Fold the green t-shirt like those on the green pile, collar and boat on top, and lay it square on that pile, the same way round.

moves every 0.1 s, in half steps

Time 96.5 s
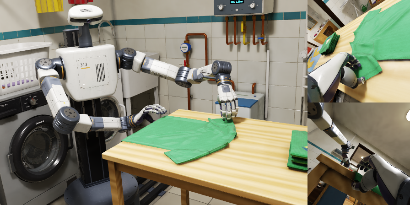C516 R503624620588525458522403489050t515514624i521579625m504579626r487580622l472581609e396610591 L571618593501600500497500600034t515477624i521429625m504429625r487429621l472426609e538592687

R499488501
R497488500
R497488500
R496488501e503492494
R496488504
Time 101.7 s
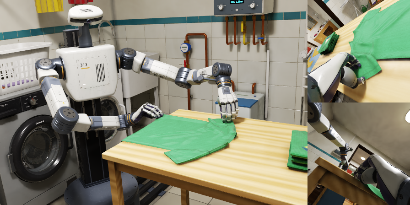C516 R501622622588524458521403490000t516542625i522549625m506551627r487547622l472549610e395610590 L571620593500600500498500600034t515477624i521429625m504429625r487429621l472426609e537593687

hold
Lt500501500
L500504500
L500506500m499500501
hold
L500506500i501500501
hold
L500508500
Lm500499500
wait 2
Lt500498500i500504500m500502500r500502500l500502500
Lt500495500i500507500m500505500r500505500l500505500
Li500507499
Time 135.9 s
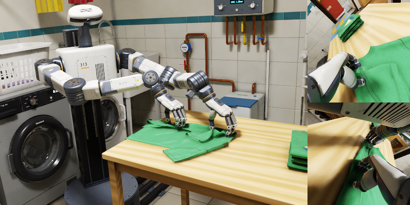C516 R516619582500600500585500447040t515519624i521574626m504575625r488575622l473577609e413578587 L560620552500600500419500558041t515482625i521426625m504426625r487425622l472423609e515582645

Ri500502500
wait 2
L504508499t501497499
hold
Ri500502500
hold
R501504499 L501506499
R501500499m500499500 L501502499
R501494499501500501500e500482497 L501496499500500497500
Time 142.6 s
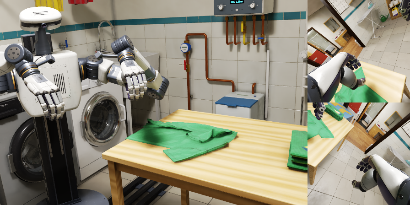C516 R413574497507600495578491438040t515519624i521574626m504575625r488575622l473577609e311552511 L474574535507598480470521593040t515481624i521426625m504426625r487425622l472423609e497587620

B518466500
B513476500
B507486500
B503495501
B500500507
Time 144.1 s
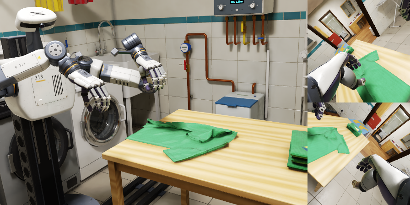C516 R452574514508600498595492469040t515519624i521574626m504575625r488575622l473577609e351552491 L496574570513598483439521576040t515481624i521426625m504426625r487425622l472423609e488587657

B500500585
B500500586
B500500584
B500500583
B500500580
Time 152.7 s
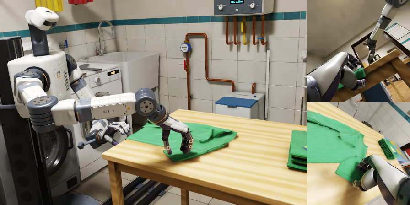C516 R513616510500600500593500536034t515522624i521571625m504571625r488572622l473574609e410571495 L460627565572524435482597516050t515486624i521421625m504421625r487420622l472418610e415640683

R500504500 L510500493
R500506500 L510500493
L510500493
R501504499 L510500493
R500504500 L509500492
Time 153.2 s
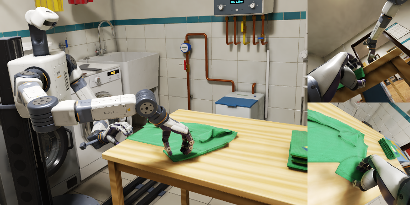C516 R513617510500600500593500536034t515522624i521571625m504571625r488572622l473574609e410572495 L463627563572524435482597516050t515486624i521421625m504421625r487420622l472418610e416639681

R500504500 L510500493
L510500493
R500502500 L510498493
L509498495
L507500496
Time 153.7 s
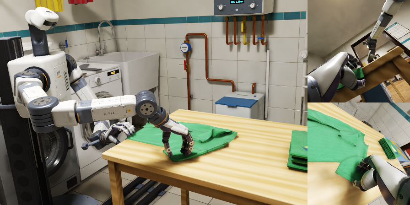C516 R513618510500600500593500536034t515522624i521571625m504571625r488572622l473574609e410572495 L465626561572524435482597516050t515486624i521421625m504421625r487420622l472418610e418639679

hold
L500500500
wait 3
L500500500
L500498500
L500494500
L500490500
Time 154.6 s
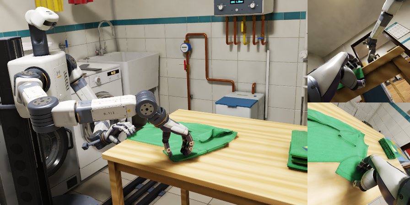C516 R513618510500600500593500536034t515522624i521571625m504571625r488572622l473574609e410572495 L465626561572524435482597516050t515486624i521421625m504421625r487420622l472418610e418638679

L497488500
L496488501
L494490503501498499500
L496490504
L493492504500500500500
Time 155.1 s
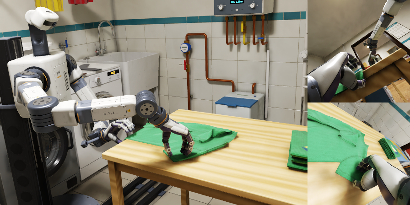C516 R513618510500600500593500536034t515522624i521571625m504571625r488572622l473574609e410572495 L464623562573524436482597517050t515486624i521421625m504421625r487420622l472418610e417639679

L491494505
L490498507
L490496507
L491494505
L491492505
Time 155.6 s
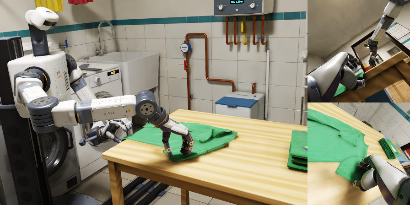C516 R513618510500600500593500536034t515522624i521571625m504571625r488572622l473574609e410572495 L462622563573524436482597516050t515486624i521421625m504421625r487420622l472418610e416639681

L493492504
L493490504
L493490504
L496490504
L496490504
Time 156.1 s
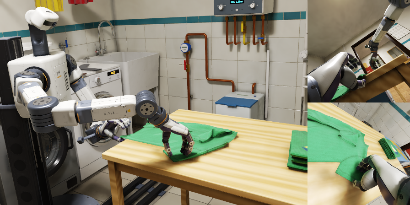C516 R513618510500600500593500536034t515522624i521571625m504571625r488572622l473574609e410572495 L460619564573524436482597516050t515486624i521421625m504421625r487420622l472418610e415640682

L497490503
L499492501
hold
L500498500
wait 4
Lt500494500i500505500m500505500r500505500l500504500
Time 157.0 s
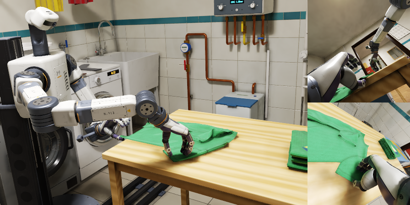C516 R513618510500600500593500536034t515522624i521571625m504571625r488572622l473574609e410572495 L460618565573524436482597516050t515486624i521421625m504421625r487420622l472418610e415640682

L499502501
L499504501t500495500i500505500m500505500r500505500l500504500
L497506500t500496500i500504500m500505500r500505500l500504500
Lt500497500i500504500m500505500r500505500l500504500
L499504501t500497500i500504500m500505500r500505500l500504500
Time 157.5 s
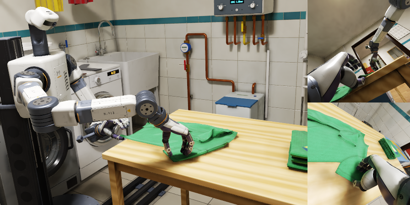C516 R513618510500600500593500536034t515522624i521571625m504571625r488572622l473574609e410572495 L460619565573524436482597516035t515478624i521428625m504429625r487429622l472425610e415640682

L499504501t500497500i500504500m500505500r500505500l501504500
L499506501t500496500i500504500m500505500r500505500l501505500
L500506500t500496500i500504500m500505500r500505500l500505500
Lt500496500i500504500m500505500r500505500l500505500
L499504501t500496500i500504500m500505500r500505500l500505500
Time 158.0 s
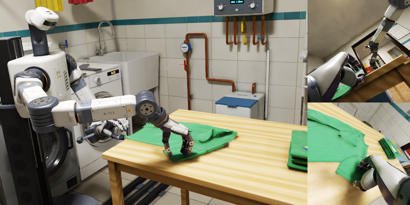C516 R513618510500600500593500536034t515522624i521571625m504571625r488572622l473574609e410572495 L459620565573524436482597516022t515473624i521435625m504437625r487437622l472432610e414640683

L499504501t500496500i500504500m500505500r500505500l500506500e506496503
L499506501t500496500i500504500m500505500r500505500l500506500
L499504501t500496500i500504500m500506500r500505500l500506500
L499504501t500496500i500504500m500506500r500506500l500506500
L499504501t500495500i500504500m500506500r500506500l500506500
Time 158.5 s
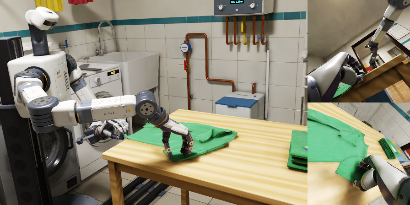C516 R513618510500600500593500536034t515522624i521571625m504571625r488572622l473574609e410572495 L459621565573524436482597516009t515467624i521441625m504446626r487445622l472442610e415640683

Lt500495500i500505500m500506500r500506500l500506500
L499504501t500495500i500505500m500506499r500506500l500506500
Lt500495500i500505500l501506499
Lt500494500i500505500
Lt500493499i500506499
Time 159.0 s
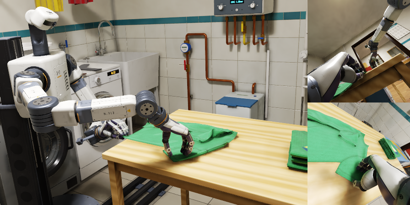C516 R513618510500600500593500536034t515522624i521571625m504571625r488572622l473574609e410572495 L459622566573524436482597516000t515463625i521446626m504451626r487453622l473451609e415640684

Lt500493499i500507498
Lt501483494i499509496m501506497
Lt503470486i498516493m501510495
Lt504460478i498522489m501512493
Lt505461479
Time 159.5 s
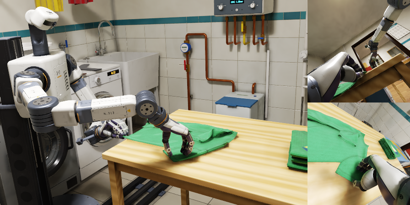C516 R513618510500600500593500536034t515522624i521571625m504571625r488572622l473574609e410572495 L459622566573524436482597516000t515461625i518447626m504451626r487453622l473451609e415640683

hold
Lm499513493
hold
hold
R500504500
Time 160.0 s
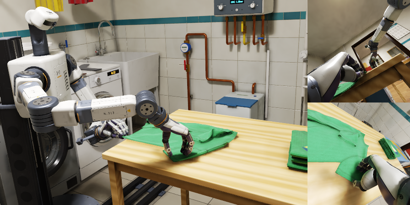C516 R513618510500600500593500536034t515522624i521571625m504571625r488572622l473574609e410572495 L459622566573524436482597516000t517460625i521447626m504453625r487453622l473451609e415640683

R500510500
R500514500
R501512499
R501508499
R500504500
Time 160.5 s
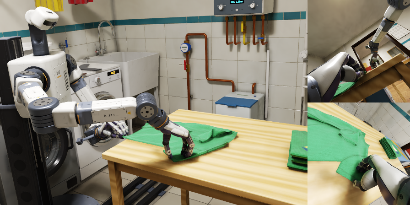C516 R513620510500600500593500536034t515522624i521571625m504571625r488572622l473574609e410573495 L459621566573524436482597516000t517460625i521447626m504453625r487453622l473451609e415640683

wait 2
R500504500t501500500
R500506500
hold
Rm500501500
R500508500
Rt500500501
hold
Ri500501501
Rm500501501
Rt501499500
hold
Rt500506500i500494500m500495500r500495500l500495500
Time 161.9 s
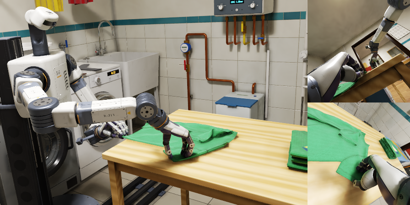C516 R513620510501600500593499536033t515522625i521571626m504571625r488572622l473574609e410573495 L459621566573524436482597516000t517460625i521447626m504453625r487453622l473451609e415640683

hold
Rt500506500i500493500m500494500r500495500l500495500
Rt500506500i500493500m500495500r500495500l500495500
Rt500506500i500493500m500495500r500495500l500495500
Rt500506499i500492499m500495500r500495500l500495500
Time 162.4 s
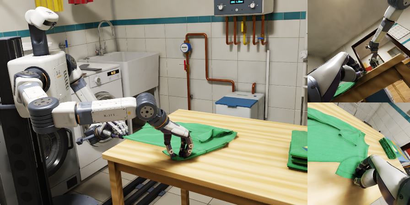C516 R513620510501600500593499536016t515531625i521562626m504563625r488564622l472566609e410573495 L459621566573524436482597516000t517460625i521447626m504453625r487453622l473451609e415640683

Rt500506499i500492499m500495500r500495500l500495500
Rt500506500i500493500m500495500r500495500l500495500
Rt500504500i500494500m500495500r500495500l500494500
Rt500505500i500492499m500495500r500495500l500494500
Rt500506500i500491498m500494500r500495500l500494500
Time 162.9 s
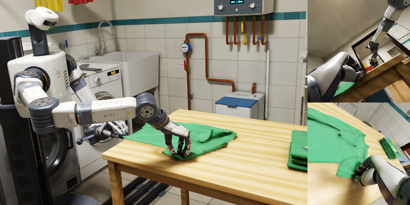C516 R514620510501600500593499536003t515537625i521554627m504555626r488556622l472557609e410573495 L459621566573524436482597516000t517460625i521447626m504453625r487453622l473451609e415640683

Ri500496499m500494500r500495500l501494500
Rt500503499m500494499r500495500l501494500
Rt500505498i500497499r500494500
Rt502519493i499489496m500495497
Rt504532486i498482492m501492495
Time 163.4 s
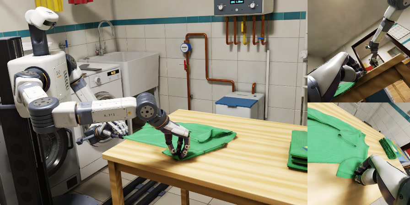C516 R513620510501600500593499536000t515537625i522552626m504551626r488548622l473549609e410573495 L459621566573524436482597516000t517460625i521447626m504453625r487453622l473451609e415640683

Rt505541479i497477489m501490494
hold
hold
hold
L501502499
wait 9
R501504499499498501500 L501498499496500504500
R501498499497498500500 L501496499492502510500
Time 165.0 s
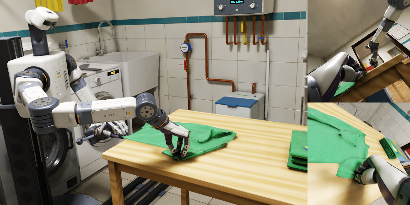C516 R513620510500600500593500536000t515539625i521552626m503551625r488547622l473549609e410573495 L459621566573524436482597516000t517460625i521447626m504453625r487453622l473451609e415640683

R503490500494498500500 L503494500488502514500
R501480501493496501500 L501490501484502518500
R503472506491496502500 L501488504481502523500
R504468504490496501500 L503486503478502526500
R505468509489496499500 L504486504475502526500
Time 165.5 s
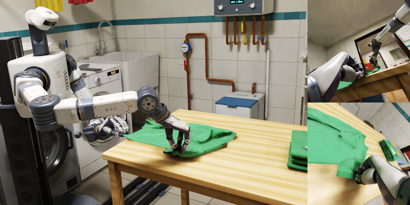C516 R514615511500600494592503539000t515539625i521553626m503551625r488547622l473549609e412571496 L459619566567526431465594502000t517460625i521447626m504454625r487453622l473451609e412641682

R507468510489496499500 L504486504473502524500
R508470515490496501500 L504486507472500526500
R509470516490496501500 L504488507472500526500
R511472517492496500500 L504488507473502524500
R512472516492496500500 L507488507473502524500
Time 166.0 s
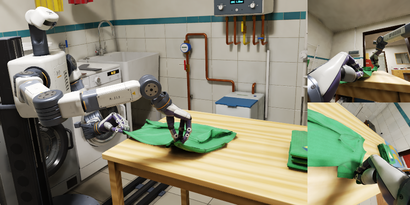C516 R516607513500599485591506542000t515539625i521553626m503551625r488547622l473549609e415567498 L460616567561523424446582482000t517460625i521447626m504454625r487453622l473451609e407643679

R513474520490496501500 L507488507473500524500
R513474520489496502500 L507490510473500524500e488504492
R516476523489496499500 L507490510475502526500
R516478523489496499500 L507490510473502524500
R516480526490496501500 L507492510473500524500
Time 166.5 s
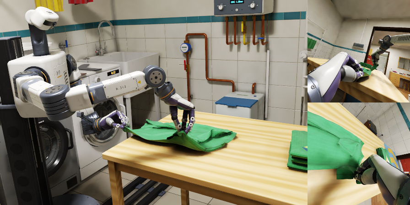C516 R520601518500597476589511544000t515539625i521553626m503551625r488547622l473549609e420564501 L461612569555518418430562466000t517460625i521446626m504454625r487453622l473451609e403644677

R516482523490496501500 L507494510473500524500
R517486525490498501500 L508494512475502526500
R519486526490498501500 L508494512475502526500
R520486531490498501500 L508494512473502527500
R519488529490496501500e524482524 L508494512473500524500e486504494
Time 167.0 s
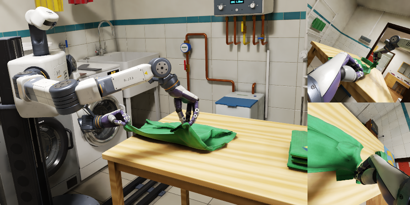C516 R524597525500595468588516545000t515539625i521553626m503551625r488547622l473549609e427561507 L463611572551510415418536455000t517460625i521446626m504454625r487453622l473451609e398646675

R519490529490496501500 L508498512473500524500
R520492528490498501500 L509498513475500526500
R520496531490498501500 L508500512475502526500
R520498531490498501500 L508500512475502526500
R520500531490498501500 L508502512475502526500
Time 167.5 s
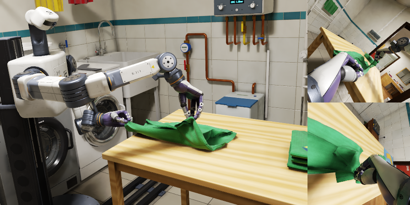C516 R529595532500591460586520546000t515539625i521553626m503551625r488547622l473549609e433558513 L465610575549502413413506451000t517460625i521446626m504454625r487453622l473451609e394647674

R521502529490498501500 L509502513475500526500e489502497
R521504529490498501500 L506504513475500526500e504500504
R520504531490498501500 L508504512472502526500e515498511
R519504529490498501500 L508502512472502526500e510500508
R519504526490498501500 L508504512475502526500
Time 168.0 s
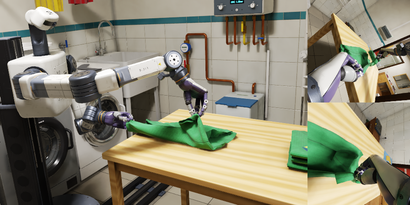C516 R534596539500588452585525545000t515539625i521553626m503551625r488547622l473549609e439557522 L467610578548492413414475455000t516460625i521446626m504454625r487453622l473451609e394647674

R517506525490498501500 L507504510476502527500
R516508526490498501500 L505506509475502526500
R516512526490498501500 L505506509475500526500e487500495
R516514523490500501500 L505508509475500526500e501500504
R516518523490500501500 L507508510475502526500e503500506
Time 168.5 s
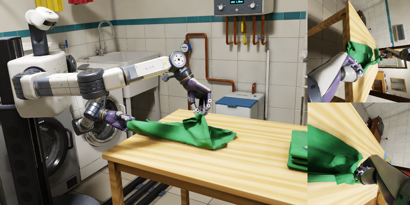C516 R538598545499583445585530544000t515539625i521553626m503551625r488547622l473549609e444557530 L469611580550485415423448464000t516460625i521446626m504454625r487453622l473451609e391647673

R515520522489498502500 L505510509475502526500e494502503
R513522520490498504500 L504510507475502526500e490502498
R512520516491500502500 L503510506476502527500e500500503
R509522513490500501500 L504510504476502527500e501500504
R508524512490500501500 L504510504475502526500e497500500
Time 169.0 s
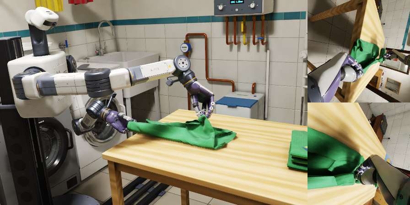C516 R541603549498578438584535542000t515539625i521553626m503551625r488547622l473549609e448559538 L470614582553479418437425479000t516459625i521446626m504454625r487453622l473451609e391647674

R507526510491498502500 L503512503475500526500e489502497
R507524510491500502500 L500510503476500527500
R505526509490500501500 L501510501476502527500
R504528510490500501500 L501512501475502526500
R504528507491500502500 L501512501478502523500
